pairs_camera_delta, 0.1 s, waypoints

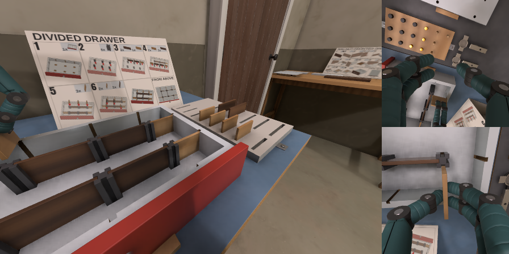R -303 -1 194, -3 88 47, -77 28 -57, 0, tips 0 -9 144, 12 8 146, -12 8 146. L -460 -25 -48, 1 86 50, -81 -29 51, 31, tips 0 25 145, 12 -23 147, -12 -23 147. Base. Head -30 30. Camera 189, 0 -87 -50

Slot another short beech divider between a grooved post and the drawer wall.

R: position x=+0 y=+1 z=+2 rotation rx=+0.1 ry=+0.2 rz=+0.8 thumb thumb_x=+0 thumb_y=+20 thumb_z=-12 index index_x=+0 index_y=-18 index_z=-9 middle middle_x=+0 middle_y=-17 middle_z=-9 | L: position x=+0 y=-1 z=+0 grip=+1 thumb thumb_x=+0 thumb_y=+1 thumb_z=+0 index index_x=+0 index_y=-1 index_z=+0 middle middle_x=+0 middle_y=-1 middle_z=+0 | base forward=+0 left=+0 turn_left=+0.0 | head pan=+0.1 tilt=+0.0
